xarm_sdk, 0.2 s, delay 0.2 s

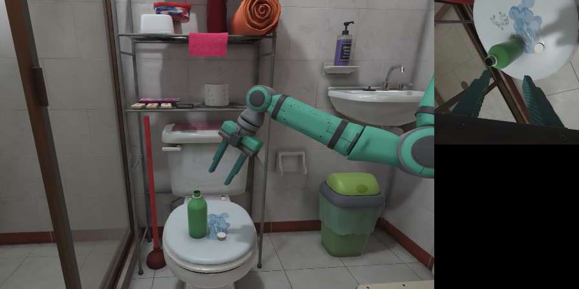R 616 -204 249, 41 -15 -90, -70 58 -42, 56. Camera 688 533 572, -8 -96 -29, -100 8 0
arm.set_servo_cartesian([616.1, -203.6, 249.0, -155.2, 7.8, -126.4])
arm.set_gripper_position(372)

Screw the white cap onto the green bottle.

arm.set_servo_cartesian([602.8, -208.3, 144.3, -168.6, -5.2, -85.7])
